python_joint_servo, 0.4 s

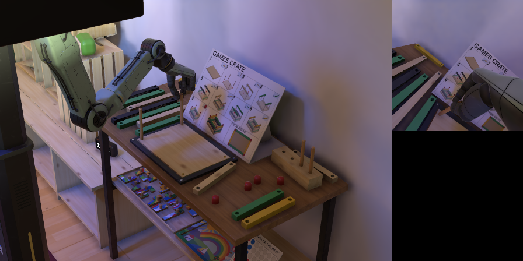R joints -15 11 106 -11 -81 13, 629 126 145, 1 -3 -100, 100 -1 1, 0, tips 22 46 147, 23 63 150, 8 53 84, -13 50 74. Torso joints 745. Base. Camera -606 -1615 1289, 51 68 -52, 80 -60 0
arm.servo_j([-0.260, 0.200, 1.842, -0.187, -1.415, 0.235])
arm.gripper.move(0.000)
arm.move_thumb(0.022, 0.046, 0.147)
arm.move_index(0.023, 0.063, 0.150)
arm.move_middle(0.008, 0.053, 0.084)
arm.move_ring(-0.013, 0.050, 0.074)
torso.move(0.745)
base.move(0.000, 0.000, 0.000)

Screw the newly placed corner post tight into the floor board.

arm.servo_j([-0.257, 0.199, 1.842, -0.190, -1.417, 0.234])
arm.gripper.move(0.004)
arm.move_thumb(0.011, 0.040, 0.148)
arm.move_index(0.029, 0.070, 0.151)
arm.move_middle(0.008, 0.053, 0.083)
arm.move_ring(-0.013, 0.050, 0.075)
base.move(0.000, 0.000, -0.001)
